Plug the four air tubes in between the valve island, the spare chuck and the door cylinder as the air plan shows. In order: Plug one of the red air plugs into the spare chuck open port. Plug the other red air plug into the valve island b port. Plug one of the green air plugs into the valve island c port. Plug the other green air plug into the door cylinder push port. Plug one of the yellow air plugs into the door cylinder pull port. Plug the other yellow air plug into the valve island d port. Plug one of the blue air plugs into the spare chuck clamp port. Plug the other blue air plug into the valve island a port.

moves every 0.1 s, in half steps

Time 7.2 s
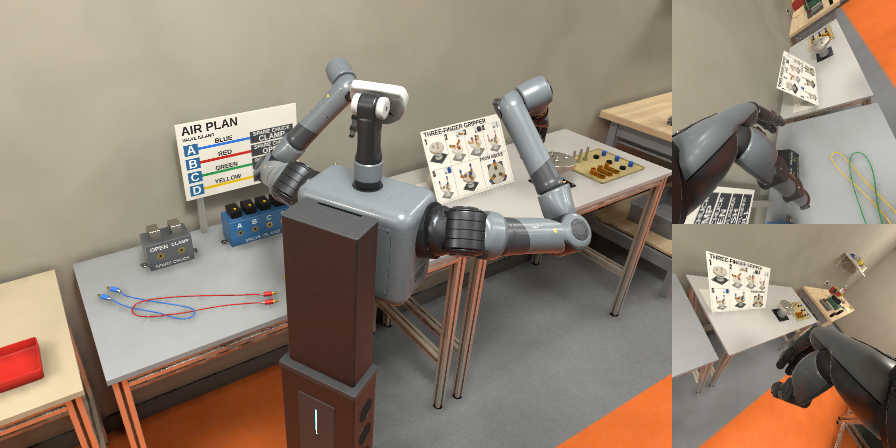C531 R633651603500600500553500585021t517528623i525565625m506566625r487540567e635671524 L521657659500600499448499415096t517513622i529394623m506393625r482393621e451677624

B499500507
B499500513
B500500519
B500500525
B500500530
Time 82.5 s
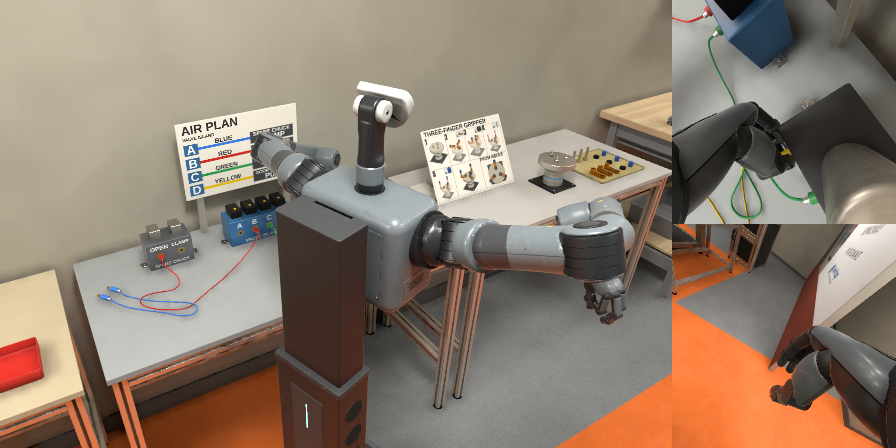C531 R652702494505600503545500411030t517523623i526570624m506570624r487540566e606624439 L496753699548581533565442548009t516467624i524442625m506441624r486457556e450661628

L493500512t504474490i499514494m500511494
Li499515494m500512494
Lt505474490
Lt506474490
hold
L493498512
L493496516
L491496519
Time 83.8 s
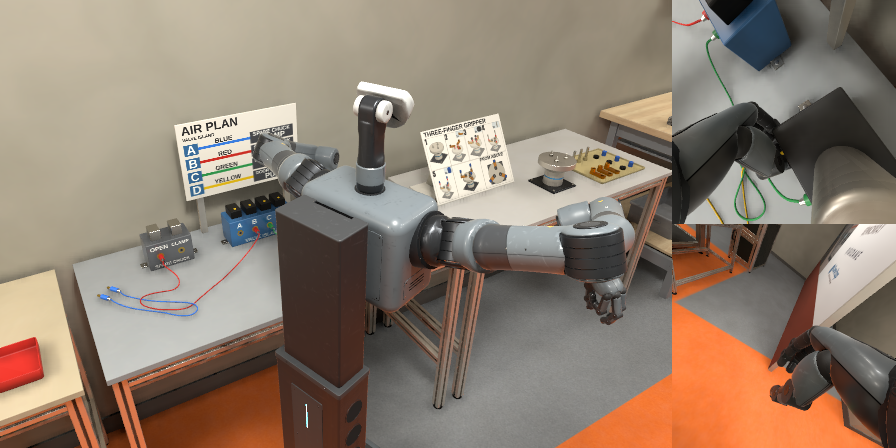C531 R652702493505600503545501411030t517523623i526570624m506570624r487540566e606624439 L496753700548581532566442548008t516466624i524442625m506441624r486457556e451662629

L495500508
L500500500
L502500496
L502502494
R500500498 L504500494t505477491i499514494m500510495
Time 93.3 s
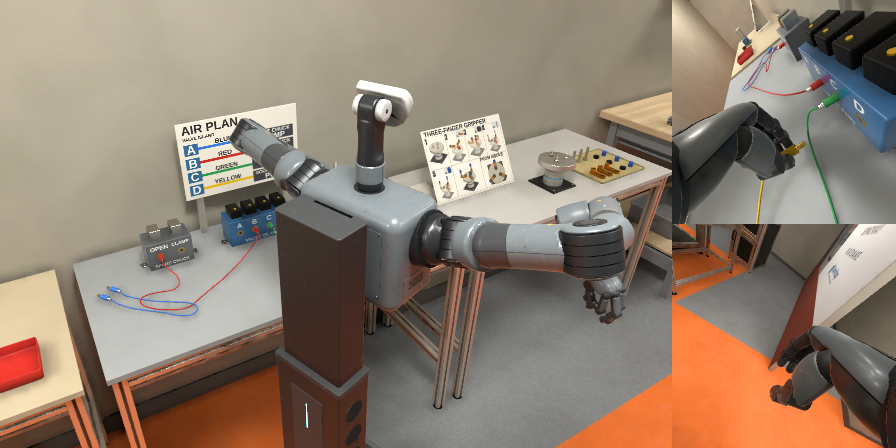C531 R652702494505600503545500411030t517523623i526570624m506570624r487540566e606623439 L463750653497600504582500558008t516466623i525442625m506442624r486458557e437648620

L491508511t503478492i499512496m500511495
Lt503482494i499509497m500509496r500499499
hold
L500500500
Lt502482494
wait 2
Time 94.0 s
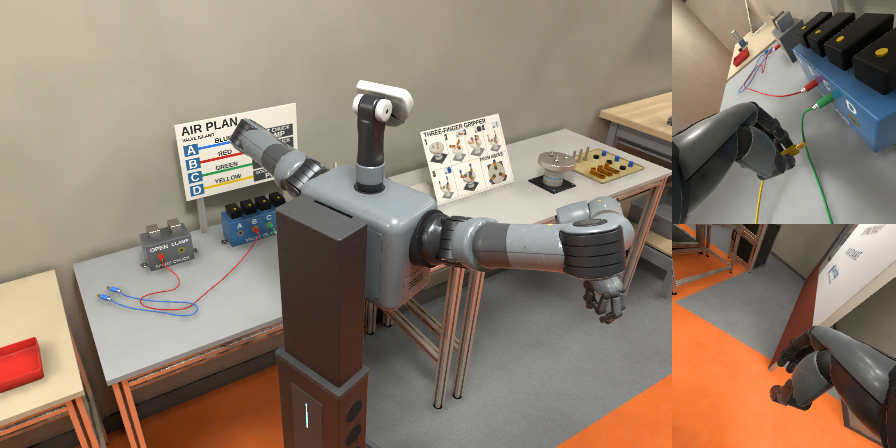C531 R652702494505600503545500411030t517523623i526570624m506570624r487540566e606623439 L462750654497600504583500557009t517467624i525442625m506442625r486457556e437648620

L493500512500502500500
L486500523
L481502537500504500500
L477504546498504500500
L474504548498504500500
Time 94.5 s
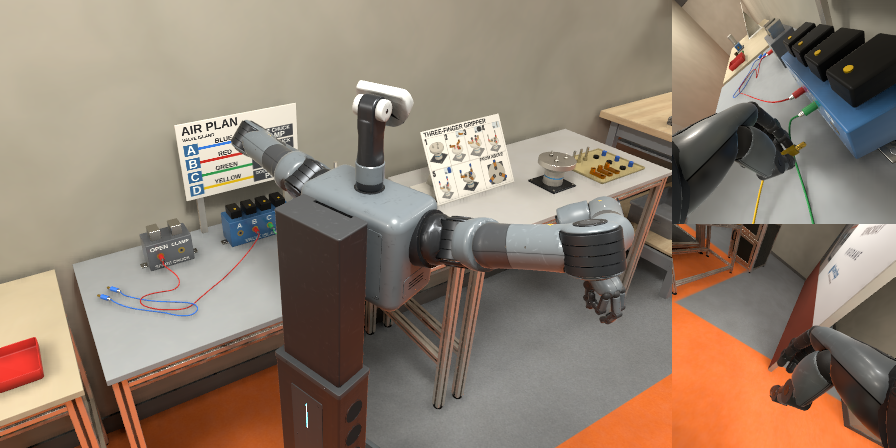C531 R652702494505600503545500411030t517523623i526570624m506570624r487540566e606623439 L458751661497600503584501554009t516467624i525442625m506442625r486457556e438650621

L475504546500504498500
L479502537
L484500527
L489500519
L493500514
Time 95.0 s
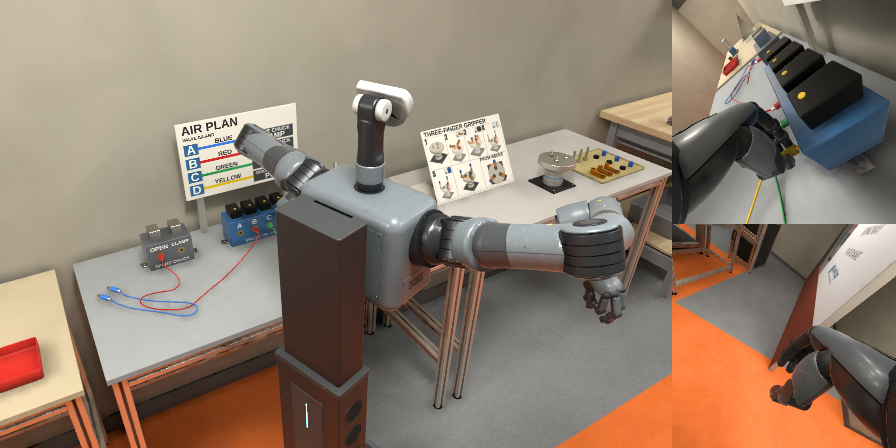C531 R652702494505600503545500411030t517523623i526570624m506570624r487540566e606623439 L453751670498600503585500553009t516467624i525442625m506442625r486457556e440653622

L493500514
L493500514
L493498516t503479493i499511496m500510496
L493500518t503477491i499512495m500511495
Lt503475490i499514495m500513494
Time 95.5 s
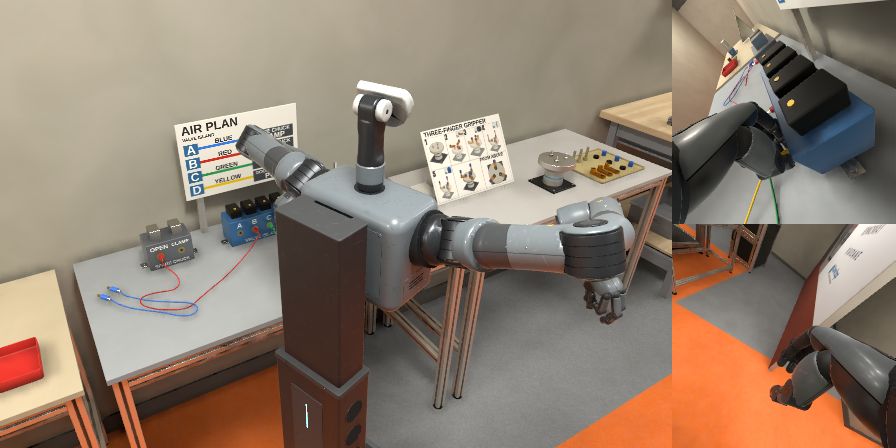C531 R652702493505600503545500411030t517523623i526570624m506570624r487540566e606623439 L452751673498600502585500553009t516466623i525441625m506442625r486457556e441654623

Lt504475490
hold
L497500510i499514494
hold
L495500512502502500500
L495500516
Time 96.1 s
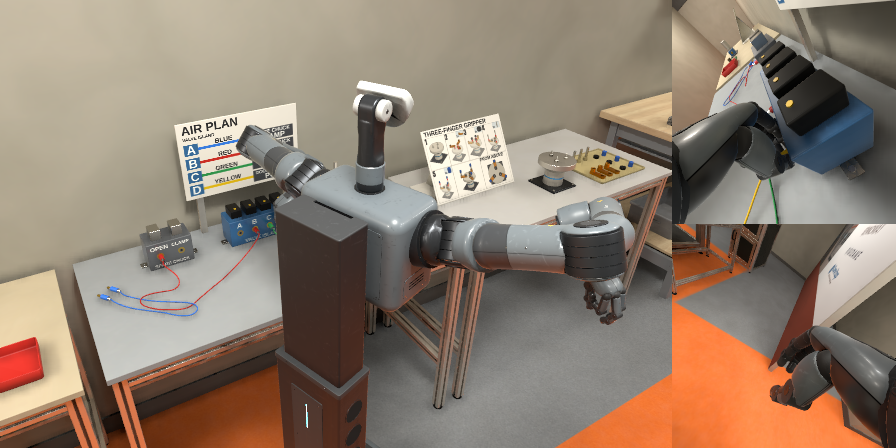C531 R652702493505600503545500411030t517523623i526570624m506570624r487540566e606623439 L452751673498600502585500553008t516466623i525441625m506442625r486457556e441654623

L495500520
L492502523
L492500523
L496498522
L495498520
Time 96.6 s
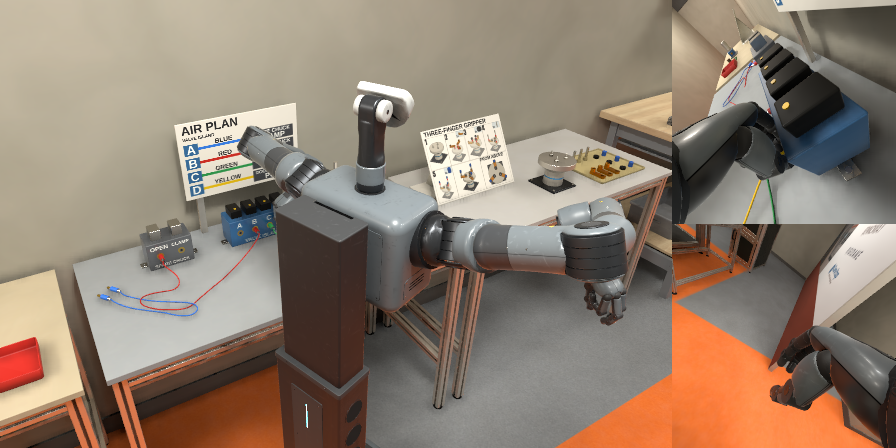C531 R652702493505600503545501411030t517523623i526570624m506570624r487540566e606623439 L451751674498600502585501553008t516466623i525441625m506441625r486457556e441655624

L493500518
L495500510
L498500502
L500500498
L500500494
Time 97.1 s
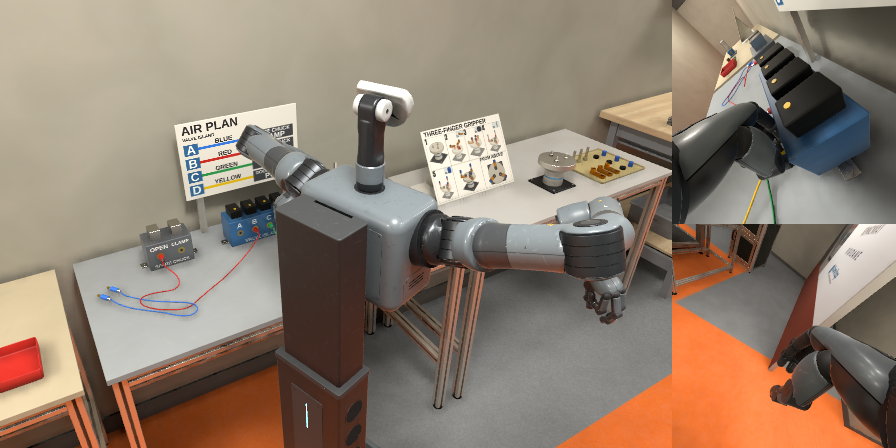C531 R652702494505600503545500411030t517523623i526570624m506570624r487540566e606623439 L451751674498600503585500553008t517466623i525441625m506442625r486457556e440654623

hold
hold
hold
L500498498498500500500t501487496i499507498m500506497
L500500500t499500500i500501500m500501500
Lt500501500i500499500m500499500
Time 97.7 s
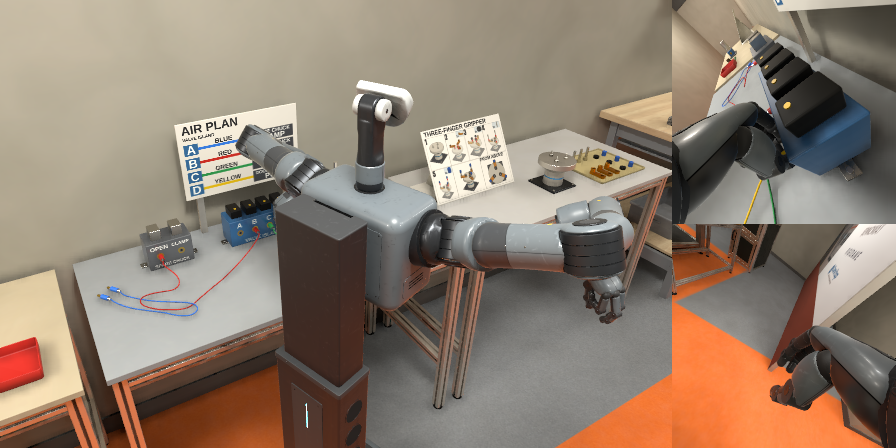C531 R652702494505600503545500411030t517523623i526570624m506570624r487540566e606623439 L451751674498600503585500553010t517467624i525441625m506441625r486457556e440654623

L500500502t500501500i500498500m500499500
Lt500501500i500498500m500498500
L500498500t500502500i500497500m500497500
L502488496t500505499i501494499m500493499r500502504
L505474490t500503499m500495499r500501505
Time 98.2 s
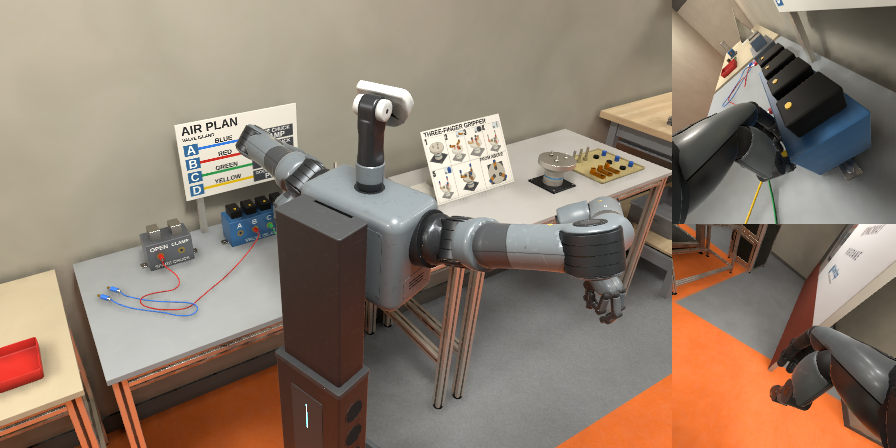C531 R652702494505600503545500411030t517523623i526570624m506570624r487540566e606623439 L452751674498600503585500553017t517470624i525437625m506437625r486457557e440653623

L512460477t500502500r500500506
L521450461i500500501r500501506
L530446446
L537446435i500501500r500502504
L537454437
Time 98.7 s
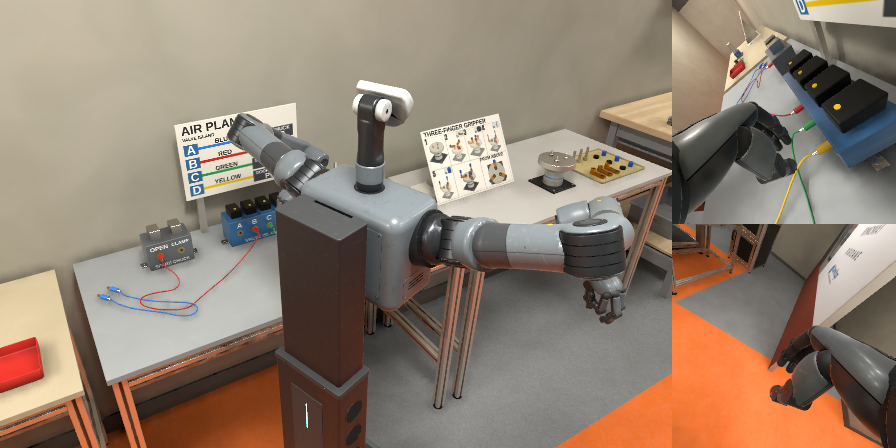C531 R652702494505600503545500411030t517523623i526570624m506570624r487540566e606623439 L458738662498600504585500553022t517473624i525434625m506434624r487459565e436642618

L532464448
L523474464
L512480475
L505490486
hold
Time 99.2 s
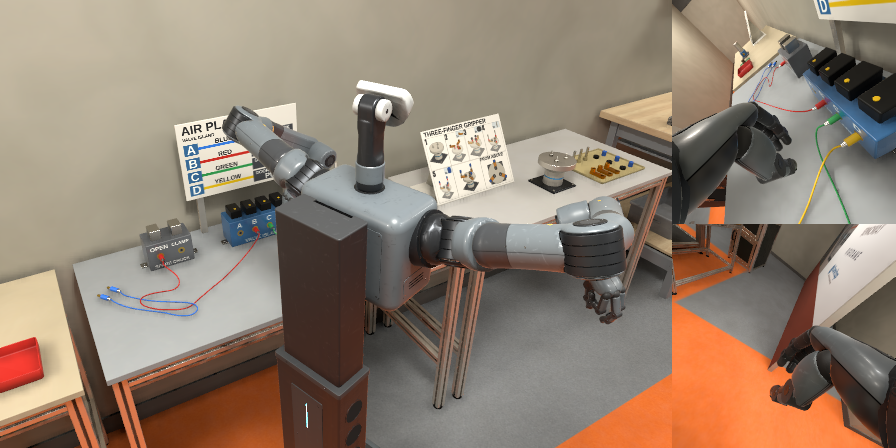C531 R652702494505600503545500411030t517523623i526570624m506570624r487540566e606623439 L463731653498600503585500553022t517473624i525434624m506434624r487460566e434637615

hold
hold
B500500503
B500500515
B500500532
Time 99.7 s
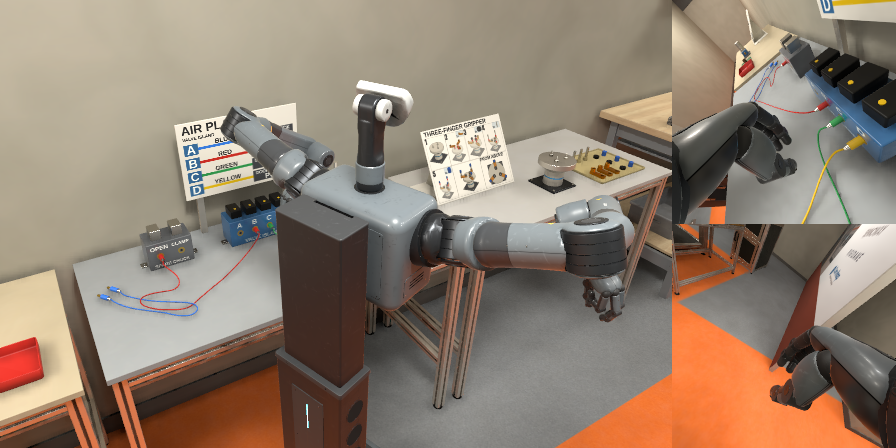C531 R652702497505600503547500412030t517523623i526570624m506570624r487540566e607623440 L460731652498600503584500555022t517473624i525434624m506434624r487460566e433637614

R500500504 B500500550
L494502502 B500500561
R498498504 B500500568
B500500570
L500498498 B500500569
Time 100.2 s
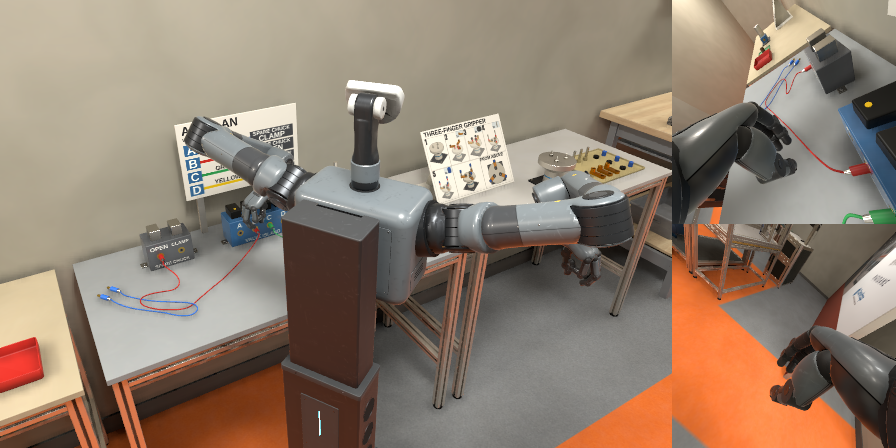C531 R651702531504600504566500425030t517523623i526570624m506570624r487540566e621624463 L428731637498600502569500573022t517473624i525434624m506434624r487460566e412637594

B500500563
B500500552
B500500538
L502500500 B500500521
R502500498 L504500502
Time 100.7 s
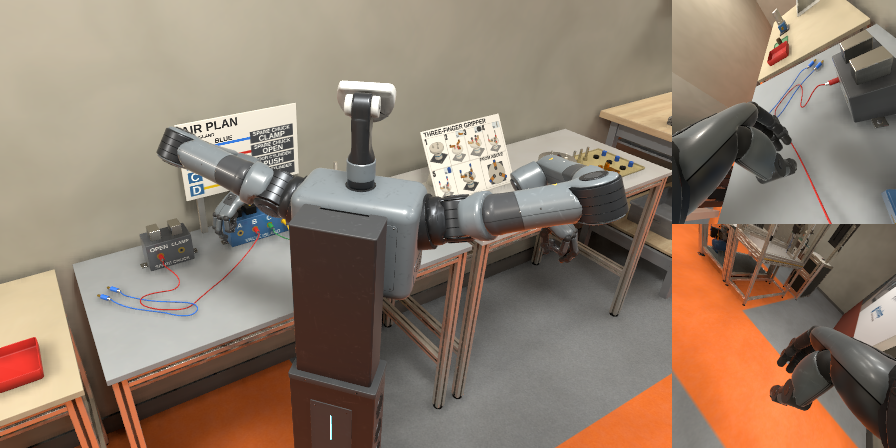C531 R647702552504600504577500436030t517523623i526570624m506570624r487540566e627624483 L410731623498600502557500582022t517473624i525434624m506434624r487460566e399637576

R502500496
R502502496
hold
L500500500
hold
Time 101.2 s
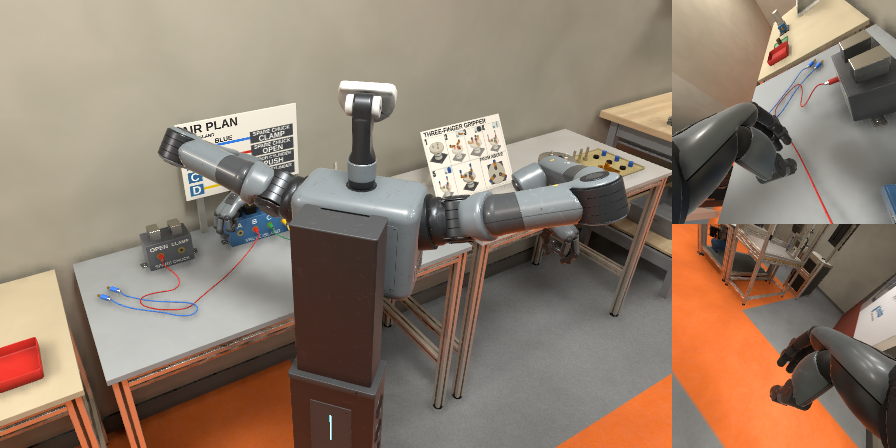C531 R647702551503600505577500436030t517523623i526570624m506570624r487540566e627623483 L411731624497600502557500582022t517473624i525434624m506434624r487460566e400637577

hold
hold
L486500493
L469502486500498500500
L448506476500496500500
L428508469500494500500
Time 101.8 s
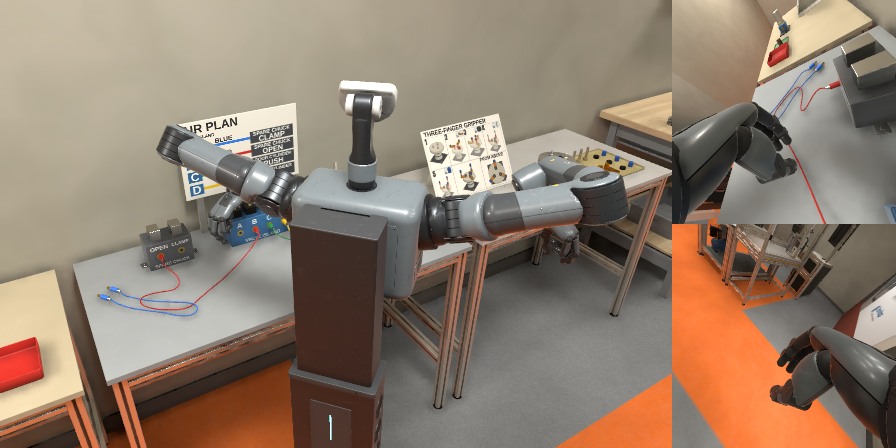C531 R647702551503600505577500436030t517523623i526570624m506570624r487540566e627623483 L405732621497600502556500583022t517473624i525434624m506434624r487460566e399634574

L409510461502492500500
L397510454502490502500
L389512450500488502500
L386514447500488500500
L386518447502488500500
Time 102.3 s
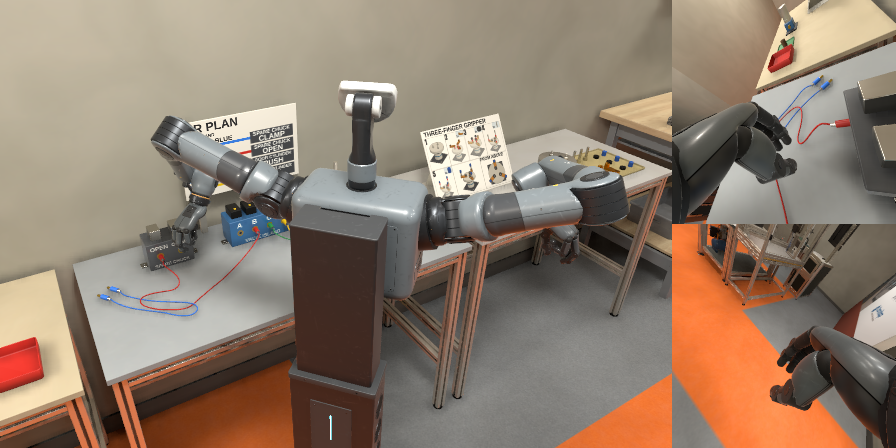C531 R647702551503600505577500436030t517523623i526570624m506570624r487540566e627623483 L378735608497600502548500588022t517473624i525434624m506434624r487460566e400627567

L385520449502488502500
L385522449500488502500
L389526452500486502500
L393532454502486502500
L399536458502488502500
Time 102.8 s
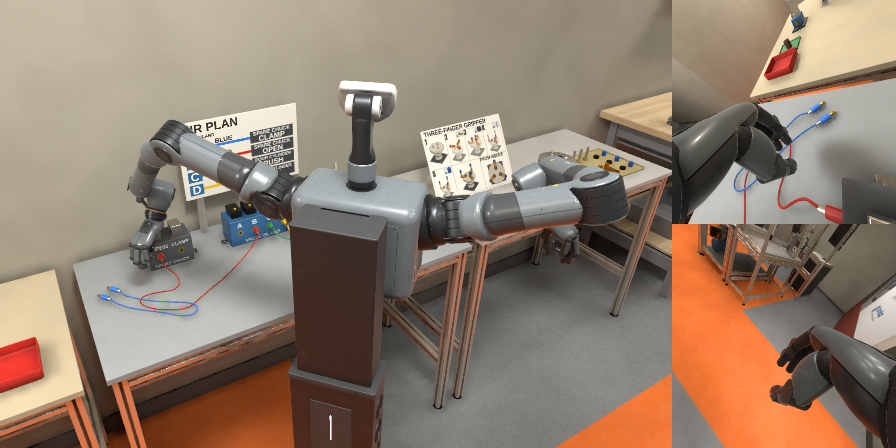C531 R647702551503600505577500436030t517523623i526570624m506570624r487540566e627623483 L348741594496600502537500593022t517473624i525434624m506434624r487460566e398631568

L416540468500490502500
L435540479500492502500
L459536489502494502500
L476530496
hold
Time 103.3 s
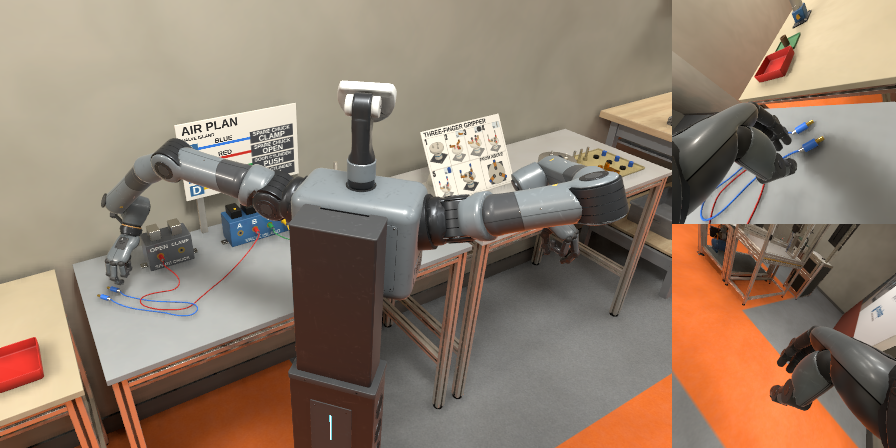C531 R647702551503600505577500436030t517523623i526570624m506570624r487540566e627623483 L332751589495600502531500595022t517473624i525434624m506434624r487460566e396645572

L500504500
L502500500500500500500
hold
hold
L492504499
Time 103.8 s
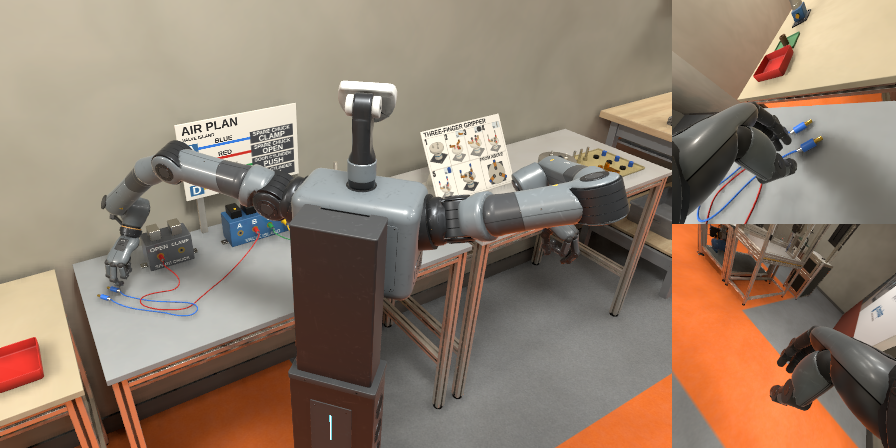C531 R647702551503600505577500436030t517523623i526570624m506570624r487540566e627623483 L332752589495600502531500595022t517473624i525434624m506434624r487460566e396645572

L482510497
L476518494
L472524494
L476528494
L484528495
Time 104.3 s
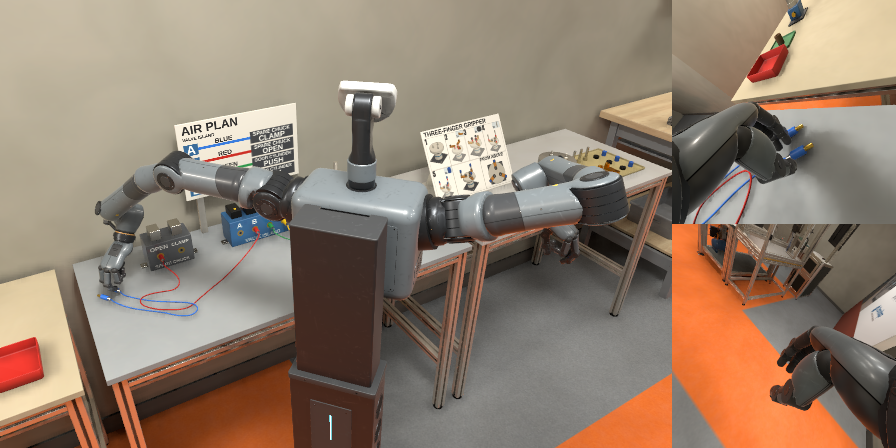C531 R647702551503600505577500436030t517523623i526570624m506570624r487540566e627623483 L327757588496600502531500595022t517473624i525434624m506434624r487460566e395654573

L490524497
L496520500
L498516498
L498512498500498502500
L500506500
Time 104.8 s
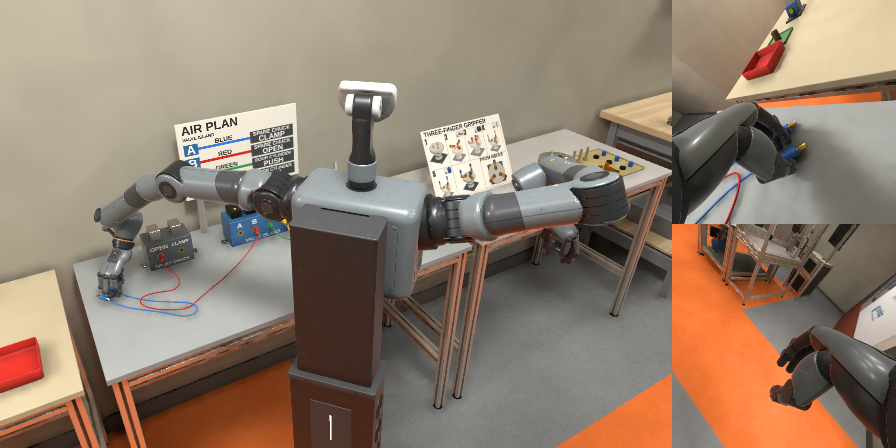C531 R647702551503600505577500436030t517523623i526570624m506570624r487540566e627623483 L325761588495600502530500595021t517473624i525435624m506435624r487460566e396660573

L500506502500500500500
Lm500499501
hold
Lt500497500i500501500m500501501
Lt500495500i500503500m500503501
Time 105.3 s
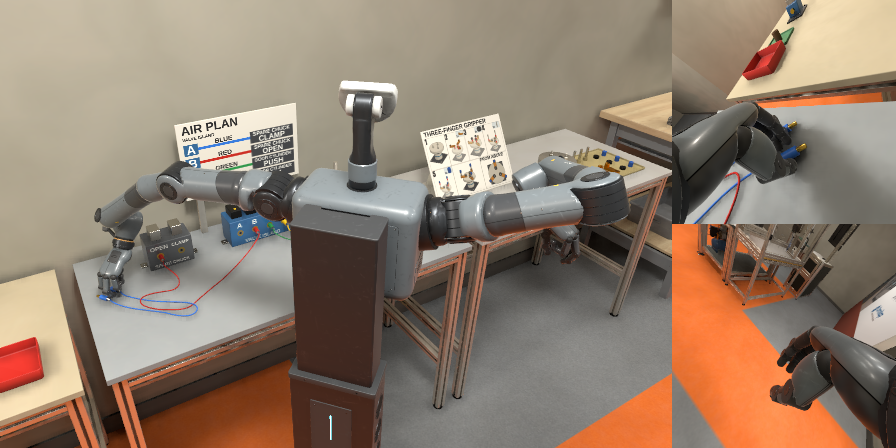C531 R647702551503600505577500436030t517523623i526570624m506570624r487540566e627623483 L325761587495600501530500595021t517472624i525435624m506435624r487460566e396661573

Lt500495500m500503501
L502506502t500495500i500504501m500503501
Lt500495500i500503501m500504501
Lt500501500i500505500m500501501
Lt500499499i500503499
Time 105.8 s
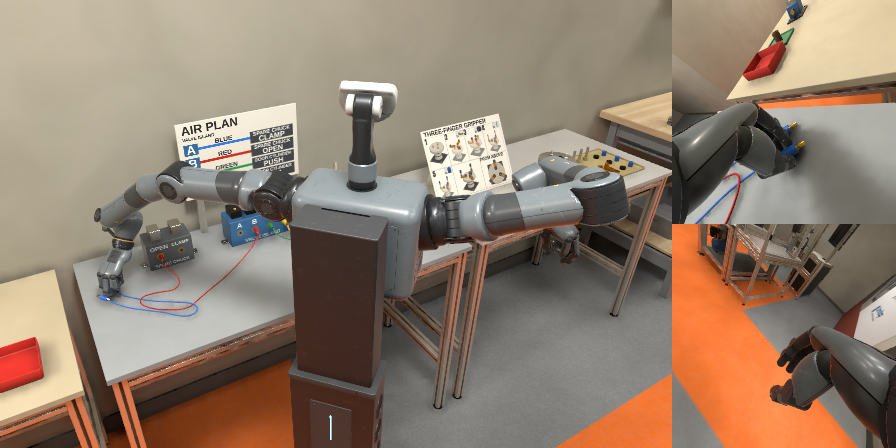C531 R647702551503600505577500436030t517523623i526570624m506570624r487540566e627623483 L325761587495600501530500595012t517467624i525439625m506439625r487460566e396660573

Lt501489496i500506498m500504498r500500499
Lt503478493i499508497m500508497r500500497
Lt504472489i499512495m500511495
L502504502r500500497
L504492502t503476490i499513495r500500497
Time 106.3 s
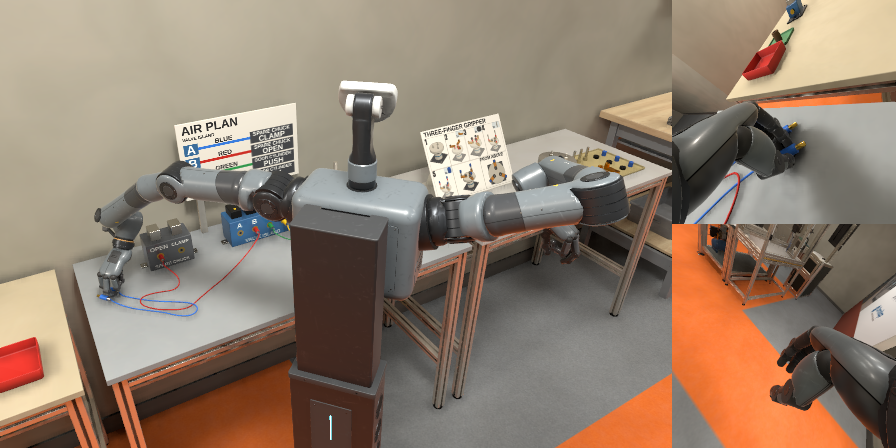C531 R647702551503600505577500436030t517523623i526570624m506570624r487540566e627623483 L325761587495600501530500595008t516465623i525440624m506440624r487460563e396660573

L510476505m500511495r500500497
L524458506500508500500t503479492i499512496m500510496r500500497
L546448507500516500500t503484494i499509497m500508497r500500497
L571444511500522500500t503482494i499510497
L593450519500526500500t503480492i499512496m500510495r500499498
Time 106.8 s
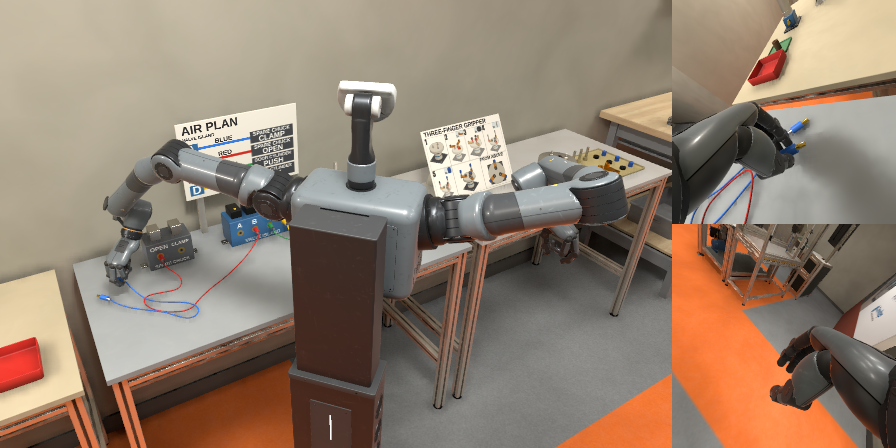C531 R647702551504600505577500436030t517523623i526570624m506570624r487540566e627623483 L334751589495600502540500592009t516465623i525440625m506440624r487460559e396642571

L607462522500530500500t503477491i499513495m500511495
L613472524500534498500t504476490i499513495m500512494r500499499
L612482526498534498500r500499499
L610490528498534498500r500499499
L606498532498534500500e503488490
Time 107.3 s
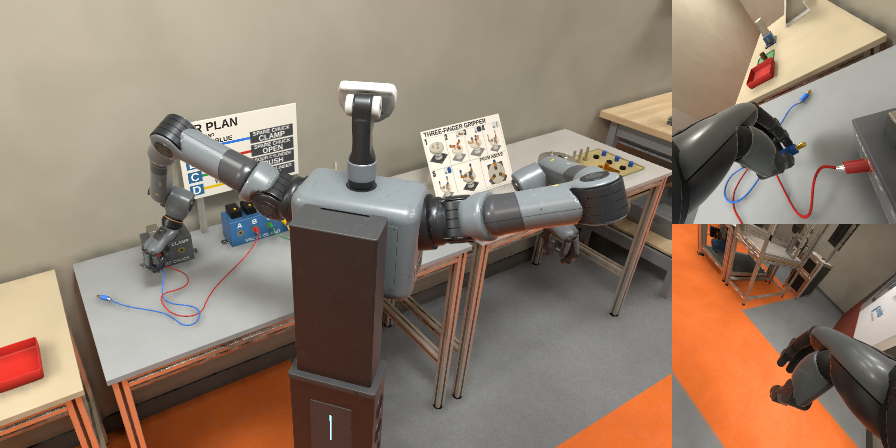C531 R647702551504600505577500436030t517523623i526570624m506570624r487540566e627623483 L363744596496600504566500576008t516465623i525440625m506440624r487458557e400625566

L596506533500532500500
L576514536500528500500
L552520534498524500500
L526520530500516498500t504479492i499512496m500510496r500499500
L508518523500508498500t503483494i499509497m500508497
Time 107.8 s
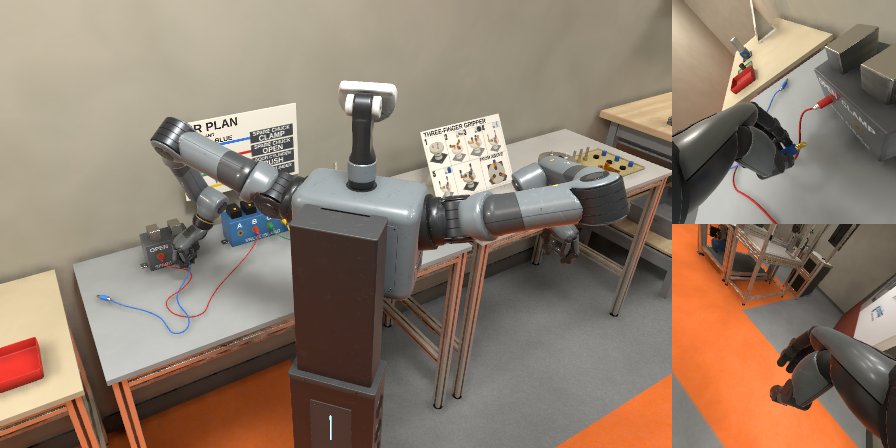C531 R647702551503600505577500436030t517523623i526570624m506570624r487540566e627623483 L380748605497600504582500558008t516465623i525440625m506440624r486458557e400628568

L501510514
hold
Lt503483494
hold
hold
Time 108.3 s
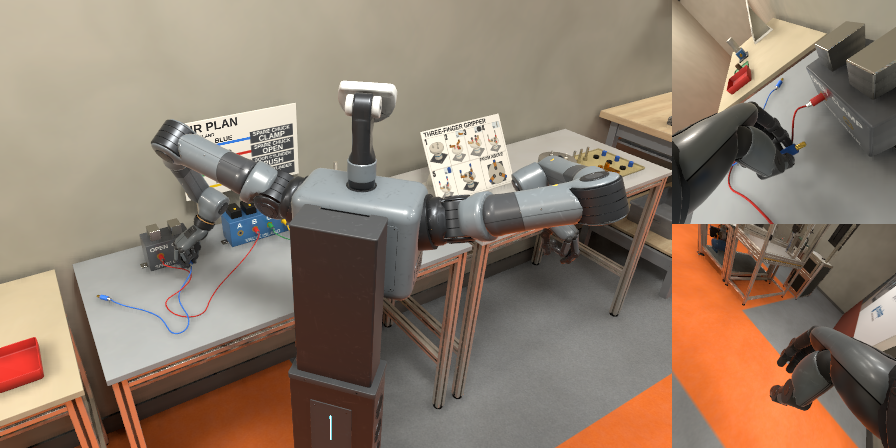C531 R647702551503600505577500436030t517523623i526570624m506570624r487540566e627623483 L381749607497600504582500557009t517465623i525440625m506440624r486457557e399630569

hold
hold
hold
L498500498
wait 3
L493500510
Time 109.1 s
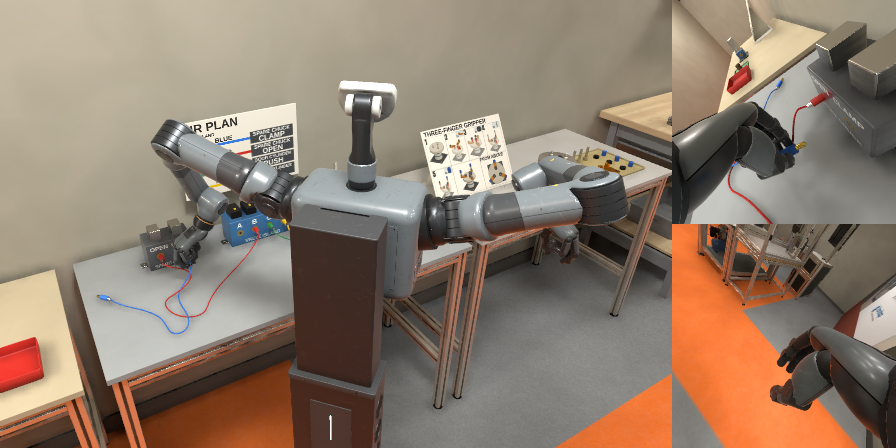C531 R647702551503600505577500436030t517523623i526570624m506570624r487540566e627623483 L380749607497600504582500557009t517465623i525440625m506440624r486457557e399630569

L488502521
L484504533
L479506541
L477506544500498500500
L477506542
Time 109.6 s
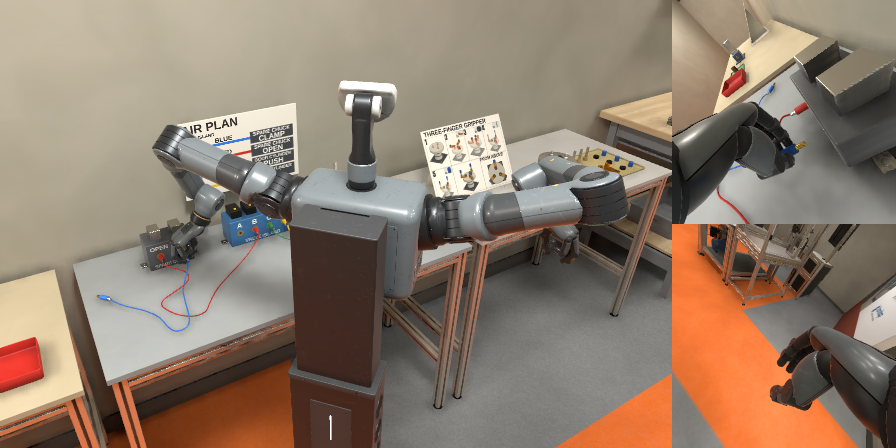C531 R647702551503600505577500436030t517523623i526570624m506570624r487540566e627623483 L376751616497600504582500557009t517465623i525440625m506440624r486457557e398635572

L482504533500498500500
L486502523
L491500515
L493498514
L495500514
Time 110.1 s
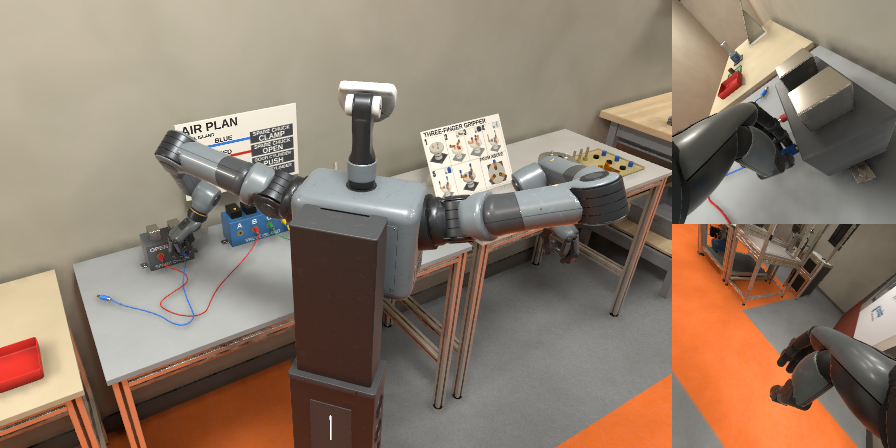C531 R647702551503600505577500436030t517523623i526570624m506570624r487540566e627623483 L372751622498600504581500558009t517465623i525440625m506440624r486457557e398639575

L493500514
L493498514
L493498516t504481493i499511496m500510495
L495500514t504479492i499512496m500511495
Lt505476491i499513495m500512494
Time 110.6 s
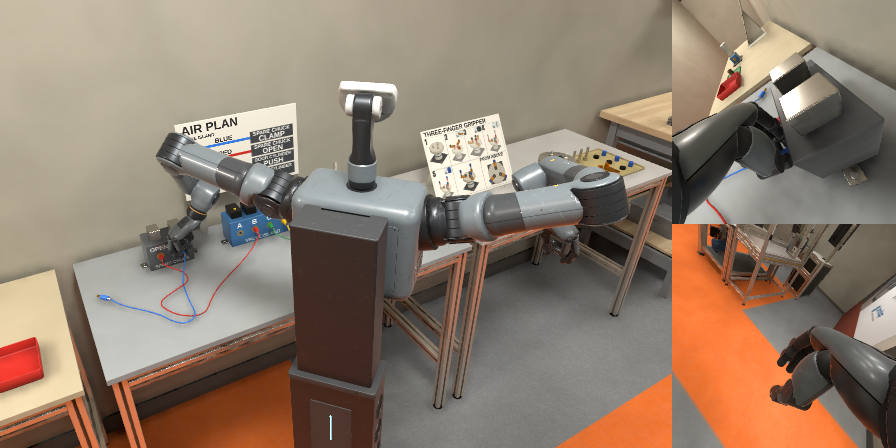C531 R647702551503600505577500436030t517523623i526570624m506570624r487540566e627623483 L371751624498600503581500558008t516465623i525440625m506440624r486457557e398641576

hold
R500500500
L497500510
L499500514
L499500520
L496500526
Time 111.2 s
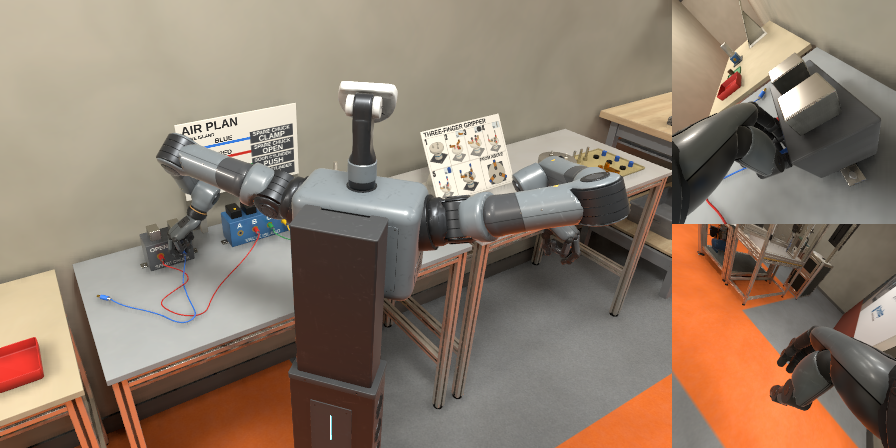C531 R647702550503600505577501436030t517523623i526570624m506570624r487540566e627623483 L371751624497600503581500558008t516464623i525440625m506440624r486457557e398642576

L496500528
L498498528
L500498524
Lt504477490m500512495
L499500520
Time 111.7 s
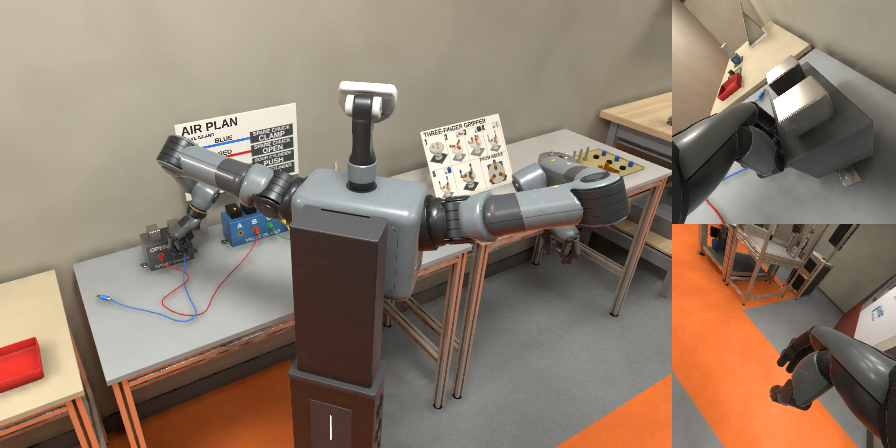C531 R647702550503600505577501436030t517523623i526570624m506570624r487540566e627623483 L371751626497600502581501559008t516463623i525439625m506438624r486457557e398643577

L497500510
L500500500
L500500494
L501498492
R500500502 L501498490
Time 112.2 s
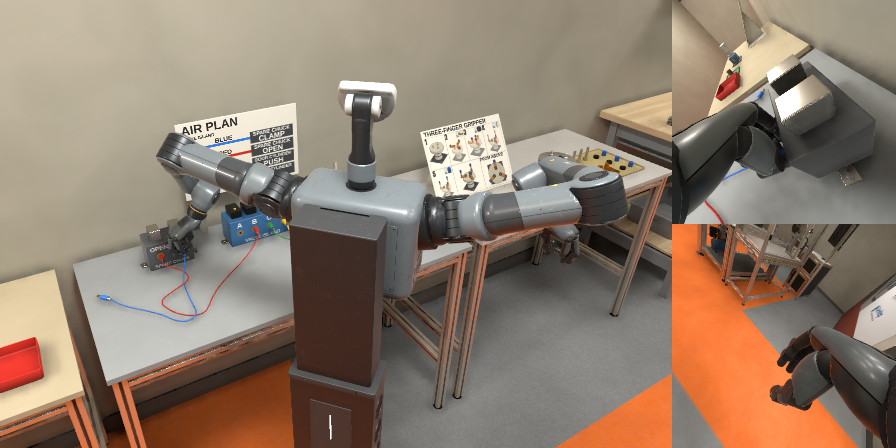C531 R647702551504600505577500436030t517523623i526570624m506570624r487540566e627623482 L371751625497600504581500558008t517463623i525439625m506439624r486457557e398641576

Lt502479491i499513495m500510495
R500500500 L501498492t502477490i499514495m500511495
hold
Lt501482493i499511497m500508497
L500500496t500494498i500503499m500503499
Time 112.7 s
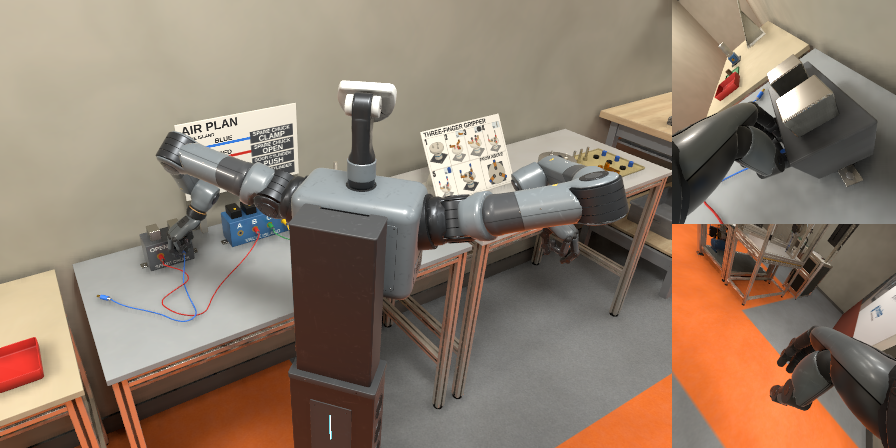C531 R647702551504600504576500436030t517523623i526570624m506570624r487540566e627624483 L371751625497600504582500558008t517464623i525440625m506440624r486457557e398640576

L500500498t500501500i500499500m500499500
L502498500i500498500
L502498502t500501500i500498500m500498500
R500500498 L500500504t500501500i500497500m500497500
L500498502t500505500i500496500m500495500r500501501
